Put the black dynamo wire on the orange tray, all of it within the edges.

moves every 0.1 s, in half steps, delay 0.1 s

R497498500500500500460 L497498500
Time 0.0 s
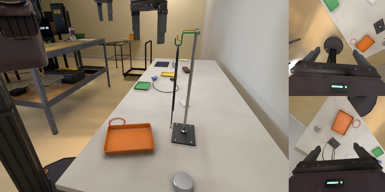C526 R500516372500600500441500581110e429442343 L448501469500600500559500419110e360430475

R497498500501500496460
R498500499502500491460
R502502494504500485500 L494500500
R506502490508500475500
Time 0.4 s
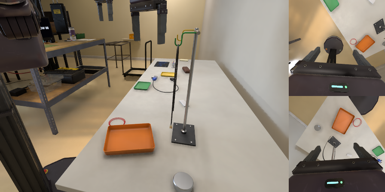C526 R501516371506600502441502581110e427444339 L448501469500600500559500419110e360430475

R509504489510498469500
R508504491511498468500
R509504492511498465500
R512504492511500465460
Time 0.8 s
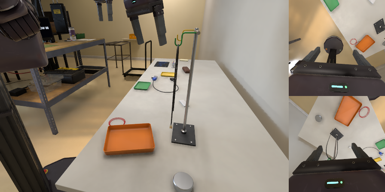C526 R504518369530595510442510581083e418454323 L448501469500600500559500419110e360430475

R509502492510500467460
R509502492510498467463
R509502492510498467500
R509500489511500468500
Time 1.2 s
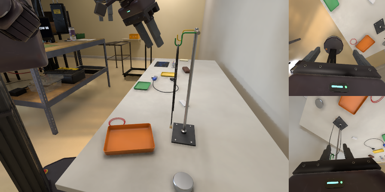C526 R507519367550585517444516581033e410463316 L448501469500600500559500419110e360430475

R508500488513498466500
R508500488511498465500
R506498490510500467500
R508498491510500467500
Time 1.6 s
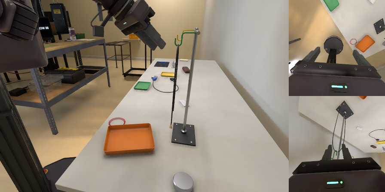C526 R509519364571565525449524583032e395474309 L448501469500600500559500419110e360430475

R508498491511498468500
R505498491510498469500
R502498491508500475500
R500498494506500484500
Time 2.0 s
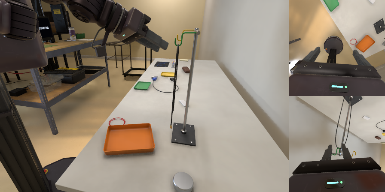C526 R511519362584546530455528585032e385482308 L448501469500600500559500419110e360430475

R498498499502500491500
hold
hold
hold
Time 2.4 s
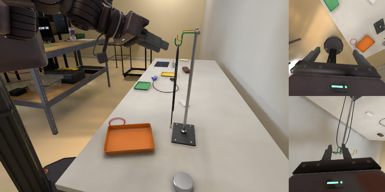C526 R512519362585543530456529585032e384484308 L448501469500600500559500419110e360430475

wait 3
R494496500
hold
R494496500
hold
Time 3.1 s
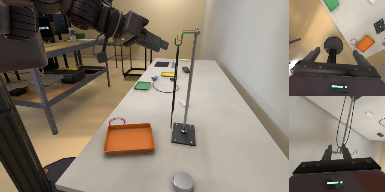C526 R511519362585543530456529585032e384483308 L448501469500600500559500419110e360430475

hold
R505502504
R515506507
R528514513 L497498500
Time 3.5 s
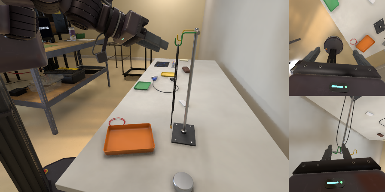C526 R512519362585543530456529585032e385484308 L448501469500600500559500419110e360430475

R538518517
R540518515499500502500
R535516514
R524510512
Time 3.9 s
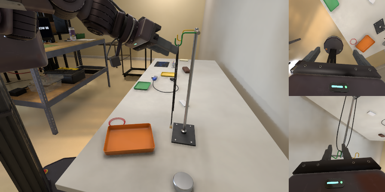C526 R521523366585544530455529585032e398484306 L448501469500600500559500419110e360430475

R512506508498500499468
R503500503
R499498502
hold
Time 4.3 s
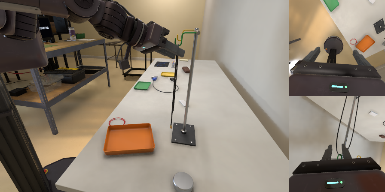C526 R524525367585543530455530584031e401485306 L448501469500600500559500419110e360430475

hold
hold
hold
hold
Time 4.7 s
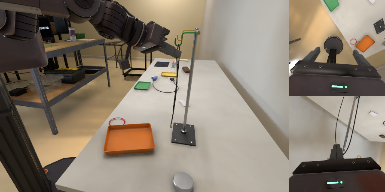C526 R524525367585543530455530584000e401485306 L448501469500600500559500419110e360430475

hold
hold
hold
R497488500
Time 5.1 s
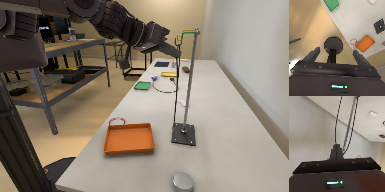C526 R524525367585543530455530584000e401485306 L448501469500600500559500419110e360430475

R496474499
R493460496
R488450498
R473456504
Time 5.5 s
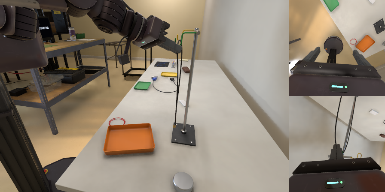C526 R524520367585543530455530584000e400484306 L448501469500600500559500419110e360430475

R458470509500498500500
R447484513497496500500
R442496513494494500500
R447502513490488499500
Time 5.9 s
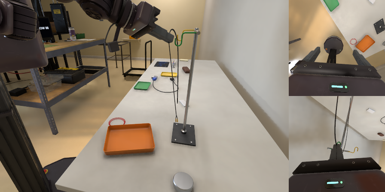C526 R516514368585544530454530584000e393483307 L448501469500600500559500419110e360430475

R457506514487482500500e473514501
R467510511482478500500e487524497
R474510506479474500500e494518498
R478510505477472499500e500518497
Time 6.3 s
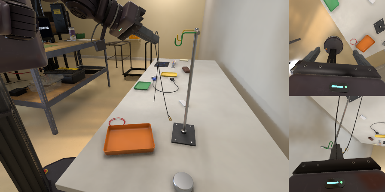C526 R506516371580548537443540571000e386486307 L448501469500600500559500419110e360430475

R478512505477472499500e504514498
R476512506476472501500e507504498
R476512506476472501500
R478510508477472499500e513506498
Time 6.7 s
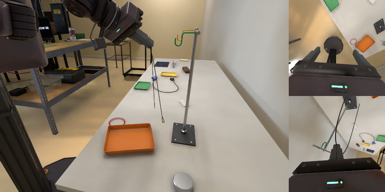C526 R502519372571555544430551549000e386488307 L448501469500600500559500419110e360430475

R478512505477472499500e513506498
R478512505476472501500e514492499
R476512503476472501500e512480502
R475512505477472499500e512480505
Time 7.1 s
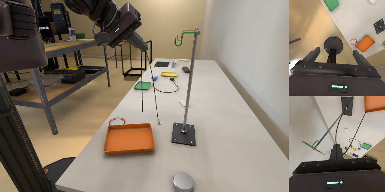C526 R498522373561563548422558523000e388487307 L448501469500600500559500419110e360430475

R476512503477474499500e510478503
R476512503476474501500e516478503
R476512503476472501500
R479512503477472499500
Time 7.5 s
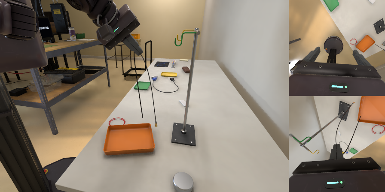C526 R494524374552571547420560500000e389483307 L448501469500600500559500419110e360430475

R479512503477472499500
R476512503476472501500
R475512502476472501500
R477510502477472499500
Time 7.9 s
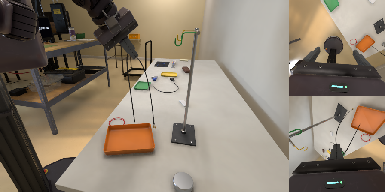C526 R489528374541580543424556468000e393477309 L448501469500600500559500419110e360430475

R477510502477472499500
R477512502476472501500
R477512499476472501500
R477512499476472501500
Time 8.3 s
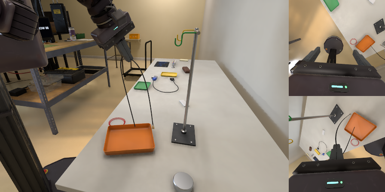C526 R485531374533587536433548443000e397471310 L448501469500600500559500419110e360430475

R477512502477472499500
R477512502477472499500e523486507
R479510500477472499500e534502500
R480510499476472501500e536498501
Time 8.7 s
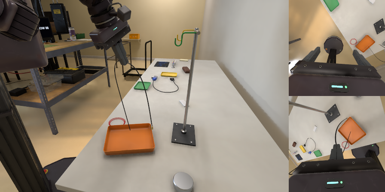C526 R481533374527592528446538425000e400468312 L448501469500600500559500419110e360430475

R480510499476472501500e530488507
R477510499476472501500e524480512
R479510500477472499500e516470519
R479510500477474499500e516468519
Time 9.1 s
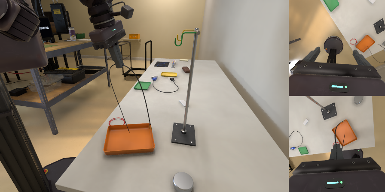C526 R477536374522597514467521408000e406464314 L448501469500600500559500419110e360430475

R480508499479476500500e518476515
R483506499482478500500e518482513
R488506498484482500500
R490504499488486498500
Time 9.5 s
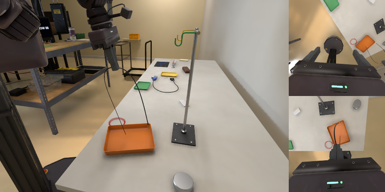C526 R473538374521598503484507402000e409460317 L448500469500600500559500419110e360430475

R490504499492488501500
R492500501494494500500
R494498500496496499500
R494500500
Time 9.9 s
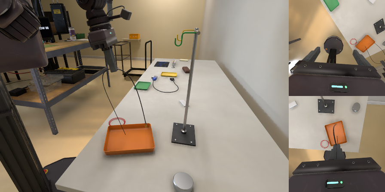C526 R472539374520598499491501400000e410459318 L448501469500600500559500419110e360430475

hold
hold
hold
hold
